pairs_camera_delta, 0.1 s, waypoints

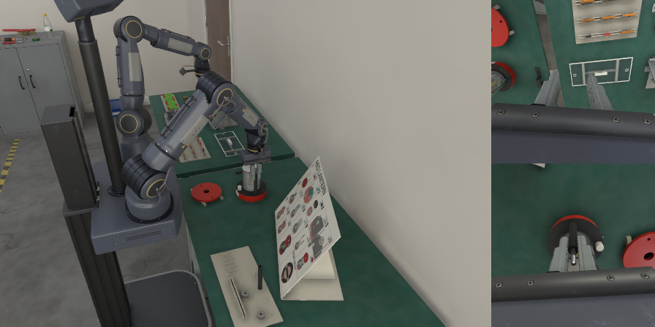R 41 51 1537, 1 85 53, -94 18 -27, 12. L -183 -281 1718, 1 85 53, -12 -53 84, 40. Base. Camera 983, -1 -85 -53

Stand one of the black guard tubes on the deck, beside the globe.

R: position x=+1 y=+1 z=+0 rotation rx=-0.1 ry=-0.1 rz=+0.1 grip=+11 | L: position x=+0 y=+0 z=-1 rotation rx=+0.1 ry=-0.1 rz=-0.3
